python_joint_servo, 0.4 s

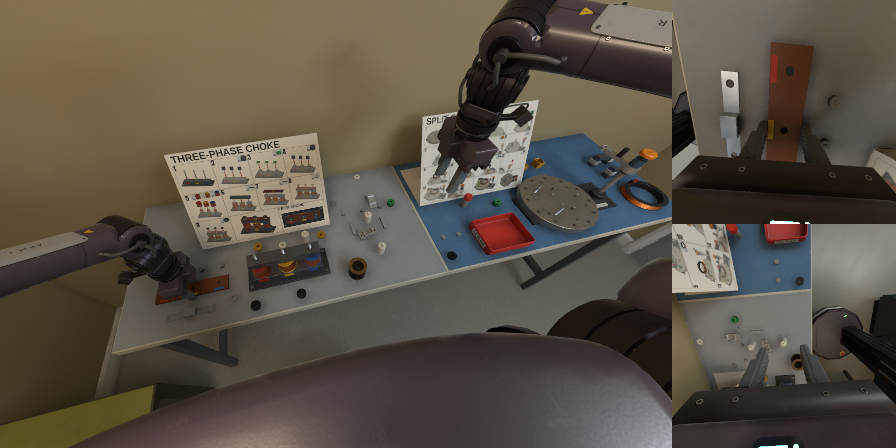R joints 135 61 -132 105 -84 19 37, 455 -353 313, 0 0 -100, -100 0 0, 43. L joints 83 48 -123 82 -51 0 35, 477 324 12, 0 0 -100, 100 0 0, 44. Torso joints 872. Base. Camera 126 -17 712, 55 -14 -82, -24 -97 0
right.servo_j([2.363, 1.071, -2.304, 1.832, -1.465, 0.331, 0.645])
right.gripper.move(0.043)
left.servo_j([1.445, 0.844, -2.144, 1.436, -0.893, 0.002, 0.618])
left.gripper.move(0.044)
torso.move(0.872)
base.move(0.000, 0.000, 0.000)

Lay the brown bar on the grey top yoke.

right.servo_j([2.364, 1.072, -2.304, 1.834, -1.466, 0.330, 0.645])
left.servo_j([1.556, 0.922, -2.105, 1.558, -1.018, 0.000, 0.639])
left.gripper.move(0.033)
